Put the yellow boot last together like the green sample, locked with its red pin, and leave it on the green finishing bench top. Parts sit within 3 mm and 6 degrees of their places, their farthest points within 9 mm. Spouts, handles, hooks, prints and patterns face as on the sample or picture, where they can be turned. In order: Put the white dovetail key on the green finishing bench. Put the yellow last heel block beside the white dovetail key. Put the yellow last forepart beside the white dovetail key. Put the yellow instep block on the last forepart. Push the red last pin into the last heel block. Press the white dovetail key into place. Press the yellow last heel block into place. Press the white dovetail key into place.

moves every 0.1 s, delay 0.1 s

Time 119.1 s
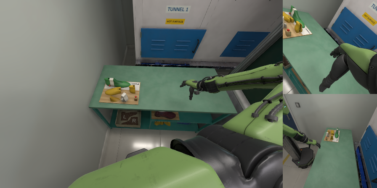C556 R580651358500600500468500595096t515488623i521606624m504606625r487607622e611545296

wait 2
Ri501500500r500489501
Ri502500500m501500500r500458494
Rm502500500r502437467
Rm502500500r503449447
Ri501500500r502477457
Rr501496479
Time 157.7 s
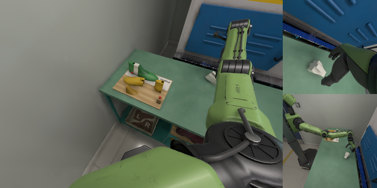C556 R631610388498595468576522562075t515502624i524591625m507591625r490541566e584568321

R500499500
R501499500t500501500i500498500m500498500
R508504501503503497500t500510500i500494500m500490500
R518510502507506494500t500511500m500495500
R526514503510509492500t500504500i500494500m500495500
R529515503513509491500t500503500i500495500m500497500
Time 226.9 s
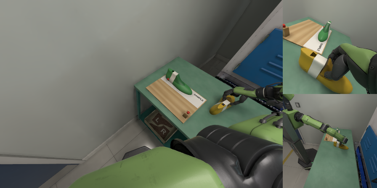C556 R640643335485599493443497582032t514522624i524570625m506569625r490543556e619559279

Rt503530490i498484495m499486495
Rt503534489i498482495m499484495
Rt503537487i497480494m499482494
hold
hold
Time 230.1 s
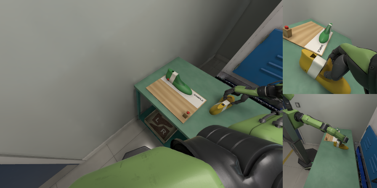C556 R640642335485599494441497581032t516522624i524570626m506569625r490543556e619558280

R500503500t503527492i498485496
hold
R499500500
hold
R500503500e500504500
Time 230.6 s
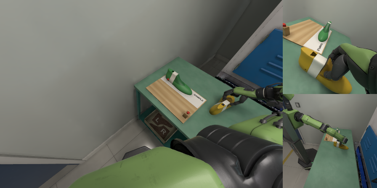C556 R640643335486599494443497582032t516522624i524570626m506569625r490543556e619559278

R500507500e500508500
R500509500e500510500
R500505500
Rt502530490i498483495m500487495
Rt503534488i498481494m500485494
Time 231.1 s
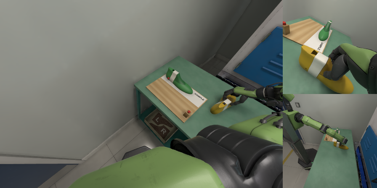C556 R641643335486599494443497582032t517522624i524570626m506568625r490543556e620559279

R500502500t503537486i497480493m500483493
hold
hold
R500505500i498480494e500504499
R500509500e500508499
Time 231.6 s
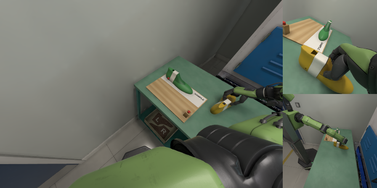C556 R641643335486599495443497582032t517522624i523570625m506568625r490543556e619559279

R500511500e500510499
hold
hold
hold
R500506499t500527492i498486496m499488496
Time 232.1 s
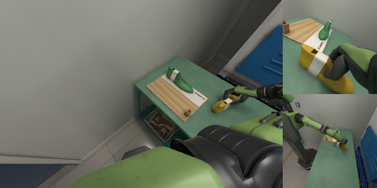C556 R641641336486599495442496582032t518522624i524570625m507568625r490543556e620559280

R500505499500500501500t500508499i499496499m500496499
Rt500499500i500501500m500501500
Rt500498500i500502500m500503500
R500503500t500497500i500503500m500504500
R500499500499500501500t500497500i500504500m500504500
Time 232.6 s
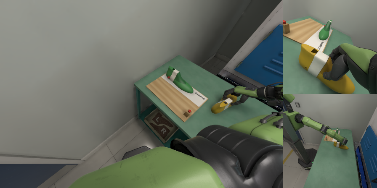C556 R641642335485599494442496582038t518519624i524572626m507571625r490543556e619559279

Rt498489500i500513500m500513500r500498505
R499498499t498489500i500511500r500497506
Rt498493500r500498508
R500499500m500503500r500499506
hold
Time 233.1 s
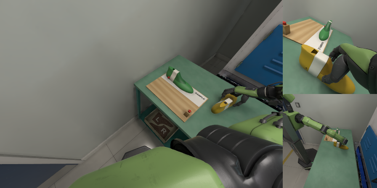C556 R640641335485599494442496582061t516508624i524585626m507584625r490540563e619559279

Rt499501500r500500502
hold
hold
R499487507500497500500
R497474516500494500500
R492464523500490500500
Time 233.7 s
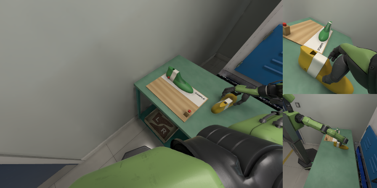C556 R640638337485599493440496580061t515509624i524585626m507584625r490540566e619558280

R484462525500487500500
R474470523501485502500
R464483518502483503500
R457501510503483505500
R453514504504485505500
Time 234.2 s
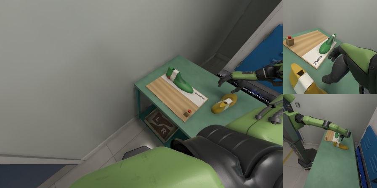C556 R628624348484598491422493562061t515509624i524585626m507584625r490540566e615550290

R451522500505488505500
R451524498506489505500
R451523496507491504500
R451521496507492503500
R449518496508492503500
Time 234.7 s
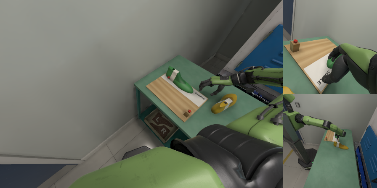C556 R603636347478597496412481544061t515509624i524585626m507584625r490540566e615550290

R448515496509493502500
R447512497510493501500
R446508497511493500500
R445504497512493499500
R446500497512494498500
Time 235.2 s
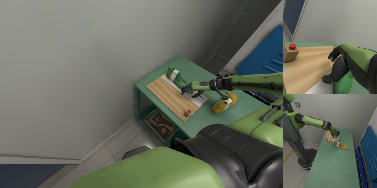C556 R572642346476596512407474526061t515509624i524585626m507584625r490540566e616551288

R447495497514494496500
R450491498516494494500
R456490498516494493500
R463489498516494492500
R471490497515495492500
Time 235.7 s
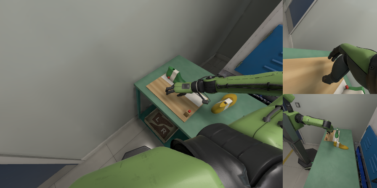C556 R550639345483593532403479511061t515509624i524585626m507584625r490540566e615549289

R479490497513497493500
R489494498507498496500
R497498499503499498500
R500500500
hold
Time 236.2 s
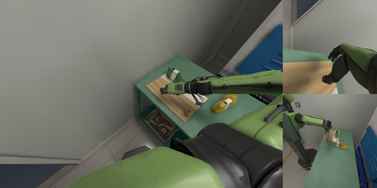C556 R543635345489588546401486504061t515509624i524585626m507584625r490540566e615547290

hold
Rt500498500i499503500m499495499
Rt500491501i496510501m498479490
Rt500484500i494517499m499466472
Rt500482499i493516498m500467457
Ri495510498m503481465
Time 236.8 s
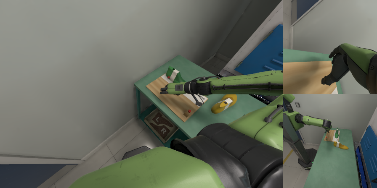C556 R543635345489588546401486504064t515500625i520595626m503563613r490540566e615548290

Rm502493479
Rt500498499m500498493
Rm500500495
hold
hold
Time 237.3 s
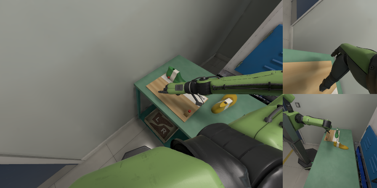C556 R543636345489588546401486504070t515488623i516604624m506544575r490540566e615548290

B500500492
B500500477
B500500457
R501500499 B500500443
R502500499i500502499 B500500434
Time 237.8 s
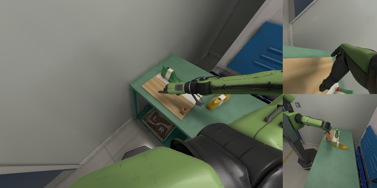C556 R543636345489588546401486504071t515488623i516604624m506544574r490540566e614547292

B500500431
R500500500 B500500433
R499500500500501500500 B500500442
B500500456
R499500500500500500500 B500500474
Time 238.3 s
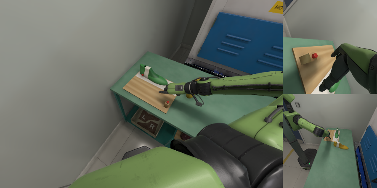C556 R543636345489588546401486504070t515488623i516602625m506544574r490540566e614548291

hold
R498500501
hold
hold
hold
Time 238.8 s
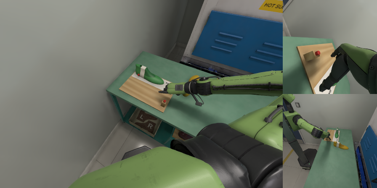C556 R543636345489588546401486504070t515488623i516602625m506544574r490540566e615548289

hold
hold
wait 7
R494500494505500497500t500512502i499495501
R488499488510500494500t500518502i499489501
R485497483514501492500
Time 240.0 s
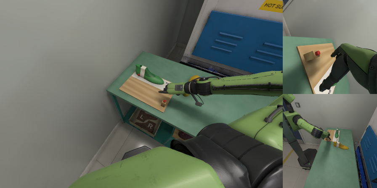C556 R542636344491587548401487504067t515490623i515600626m506544574r490540566e615548289

R487495481514501492500t500512500i500495499
R489494480514501491500t500511500i500494499
R492493480513501491500t500513500i500492499
R494492481511501492500t500511500i500491500
R496492484509500493500t500509500i500489500
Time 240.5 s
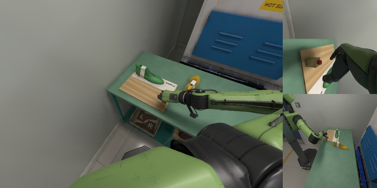C556 R537632336504574568400501504037t515513625i515586626m506544574r490540566e619561279

R497495490506500495500t500507500i500488500
R499499497502500498500t500502500i500495500
Rt500502500i500494500
R500500501t501507498i501491498m500500499r500500499
R500501499t500501500i500498500m500499500r500500501
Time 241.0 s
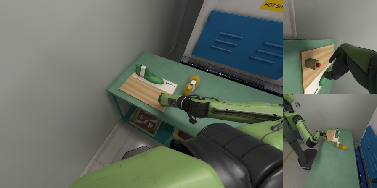C556 R536630332509567574400508505021t515522625i515573626m506544574r490540566e620568272

R501507499503499502500i499500500
R501515499505498503500i500502501m500500501r500500501
R502518499507498504500t500499500
R501518499506497503500
R501515500506498503500
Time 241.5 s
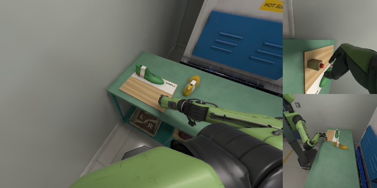C556 R536635332505563578400504503018t515523625i515570626m506543574r490540566e619579261

R500512500504499502500
R500506499503499501500
hold
R500500500500500500500
hold
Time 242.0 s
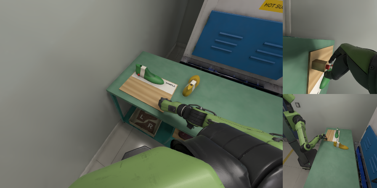C556 R536640331501557582400501501018t515523624i516570626m506543574r490540566e616587252

Rt500504500i499495500
R500500500t500505500i499494500
Rt500505500i500494500
Rt500504500i501493500
Rt500504500i501493500
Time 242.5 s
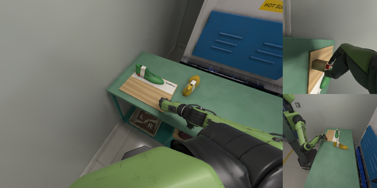C556 R537640331501557582400501501010t515528624i515564626m507543574r490540566e616587252

Rt500504500i501493500
Rt500504500i501493500
Rt500501500i500497499
Rt501506498i501493497m500500499r500500499
Rt501511496i502489495m500500497r500500497
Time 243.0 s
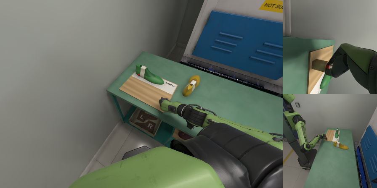C556 R537640331501557582400501501005t515531625i516558627m506543574r490540566e616587252

Rt501513496i502487495
Rm500500497r500500497
Rt500508498i501491497m500500497r500500497
Rt500505499i501494498m500500497r500500497
Rm500500497r500500497
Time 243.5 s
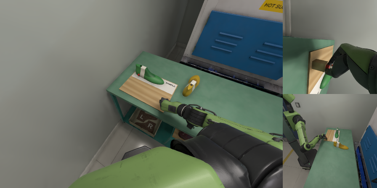C556 R537640331501557582400501501003t515532624i516557625m507544571r490540562e616587252

R500499500m500500497
R500495500m500500497r500501498e500495500
R500486500e500487500
R500478500e500479501
R500474499e501475502
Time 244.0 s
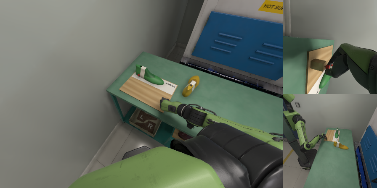C556 R537640332501558582400501501004t515531624i516557625m507544566r490541559e616587252

R500476499e500476500
R500481500e499480498
R501490500e499489498
hold
hold
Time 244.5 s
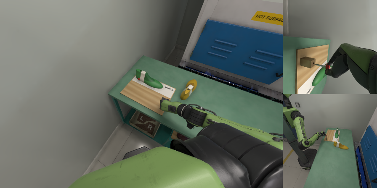C556 R537640332501558582400501501004t515531624i516557625m507544566r490541559e616587252

R500500501497503502500
R501499502494507504500
R502497503492511506500
R503496505491513507500
R502495506491514508500
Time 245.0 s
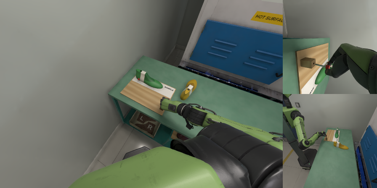C556 R538640332505563577401496510004t515531624i516557625m507544566r490541559e616587253

R502493507492514509500
R502492507493514510500
R502492507493515510500e499501505
R502493506493515510500e500501508
R503492506493515509500
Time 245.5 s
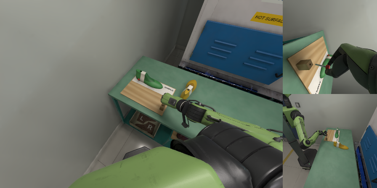C556 R539638335512575565408484536004t515531624i516557625m507544566r490541559e615588256

R504493505493514509500
R505494504493514510500
R505495503493515510500
R507496502493515509500
R508498501493515509500t502507499i501495499r500501500
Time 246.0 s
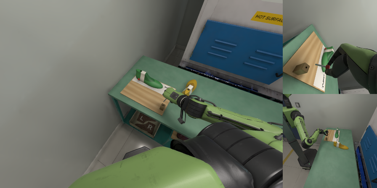C556 R541634337513585550424476561004t515531624i516557625m507544566r490541559e616585261

R509500500492515509500
R510502500492515508500
R512503500493515508500e504484510
R513505500493516508500t500505498i500493498e503486506
R514506499493516508500e502485506
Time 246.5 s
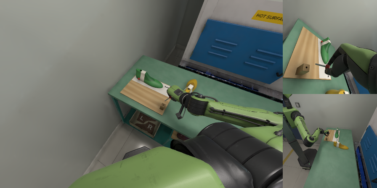C556 R547635336510594533450476583004t516532625i516558626m507544566r490542559e619576267

R514508499493516508500e503483511
R515509500493516508500e502481512
R517511502494516508500e502481511
R518512503494516507500e501482511
R519512504495516508500e500484511
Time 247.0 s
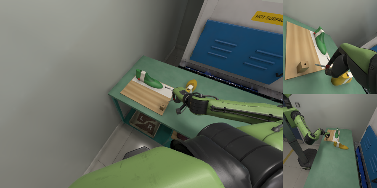C556 R554639336505598521476481595004t515531624i516557626m507544566r490542559e620569271

R519513505495516508500
R519513507496515509500e499488509
R517512508498513508500
R512507505499508505500
hold
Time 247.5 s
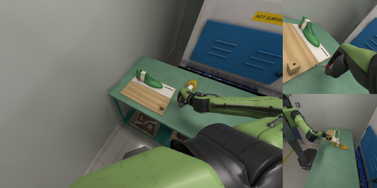C556 R563646339494599514505487599004t515531624i516557626m507544566r490542559e620563276

hold
hold
B500500495
B500500481
B500500463
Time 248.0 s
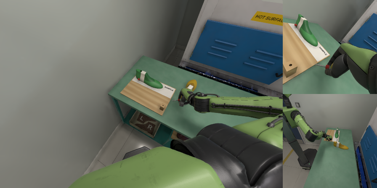C556 R564647339493599513508487599004t515531624i516557626m507544566r490542559e620563276

B500500452
R501500499 B500500455
B500500470
hold
R498499501
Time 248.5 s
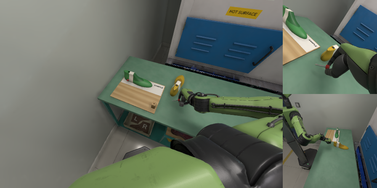C556 R564647340493599513508487599004t515531624i516557626m507544566r490542559e619563276

hold
hold
hold
hold
R500502500e500502500
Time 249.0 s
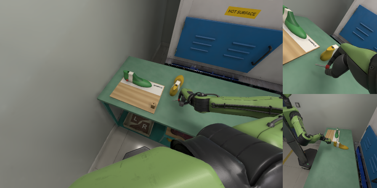C556 R564647340493599513508487599004t515531624i516557626m507544566r490542559e620562276

R500507500e500507500
R500513500e500514500
R499515500e500516501
R499511500e500511502
hold
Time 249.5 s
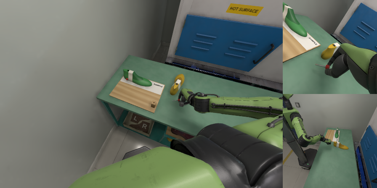C556 R564647339493599513508487599004t515531624i516557626m507544566r490542559e619563276

hold
hold
hold
hold
R508506506500505504500
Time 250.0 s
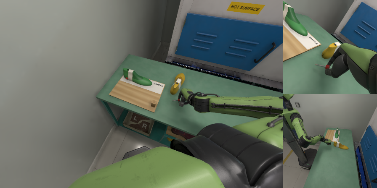C556 R564647339493599513508487599004t515531624i516557626m507544566r490542559e620562276

R516511511499511508500
R522513515499514512500e500501499
R524513517500514513500
R525512518501513514500
R524511518502512514500
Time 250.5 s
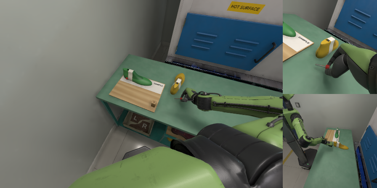C556 R572652345481597515526491596004t515531624i516557626m507544566r490542559e620563275

R523509519503511514500
R521509518504510515500
R518508516505509514500
R514507513505508513500
R510505511504506511500
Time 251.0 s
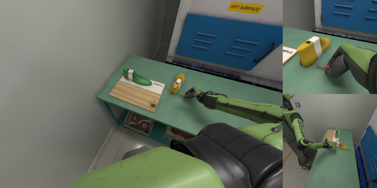C556 R582656355460588525546496589004t515531624i516557626m507544566r490542559e620572269

R507504508503504509500
R504502505502502505500
hold
hold
hold
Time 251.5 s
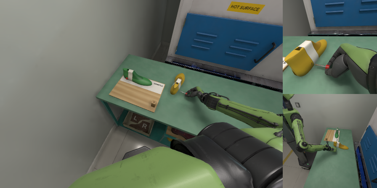C556 R585658359451581532551498586004t515531624i516557626m507544566r490542559e618579265

R495500503502500499500
R491500505504500498500
R492500504
R496499502
hold
